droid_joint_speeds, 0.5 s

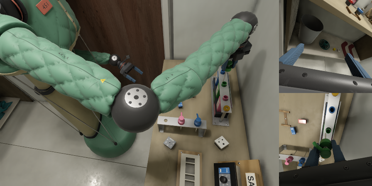R joints 75 29 -85 80 77 -85 -55, 890 -112 1075, 0 0 -100, 96 27 0, 31. L joints -39 -4 1 112 64 -30 123, 397 130 756, 79 -43 -44, -31 -89 33, 110. Torso joints 920. Base. Camera 640 -683 1693, -19 57 -80, 98 8 -17

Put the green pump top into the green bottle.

[0.00, -0.04, 0.00, -0.06, 0.00, 0.00, -0.07, 0.81, 0.00, 0.00, 0.00, 0.00, 0.00, 0.00, 0.00, 0.00, 0.000, 0.000, 0.000, 0.000]
